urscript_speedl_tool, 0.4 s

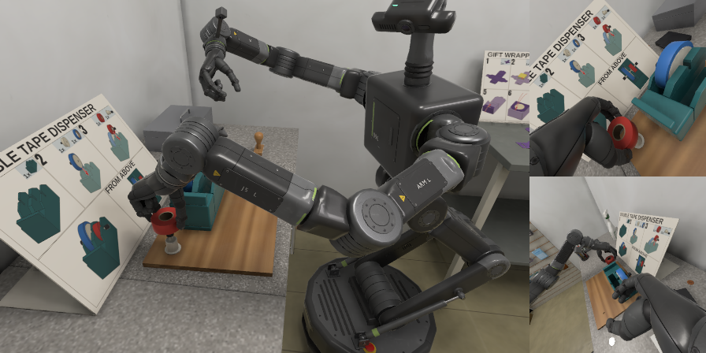R -95 264 855, 63 58 -51, -72 20 -67, 35, tips 15 22 125, 24 72 126, 6 72 125, -10 40 66, -21 39 60. L -198 415 496, 0 100 0, 90 0 -43, 54, tips 15 -10 125, 24 -79 125, 6 -79 126, -10 -43 56, -22 -42 51. Base. Camera 513, 0 53 85, 100 -1 0

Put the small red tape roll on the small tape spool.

speedl(in_tool([0.000, 0.000, 0.000, 0.00, 0.00, 0.00]), a=5) # right
rq_move(161) # right
set_thumb([0.000, 0.000, 0.000]) # right
set_index([0.000, 0.000, 0.000]) # right
set_middle([0.000, 0.000, 0.000]) # right
set_ring([0.000, 0.000, 0.000]) # right
set_little([0.000, 0.000, 0.000]) # right
speedl(in_tool([-0.001, 0.003, 0.063, 0.01, -0.02, 0.00]), a=5) # left
rq_move(152) # left
set_thumb([0.000, 0.000, 0.000]) # left
set_index([0.000, 0.000, 0.000]) # left
set_middle([0.000, 0.000, 0.000]) # left
set_ring([0.000, 0.000, 0.000]) # left
set_little([0.000, 0.000, 0.000]) # left
set_base([0.000, 0.000, 0.000])
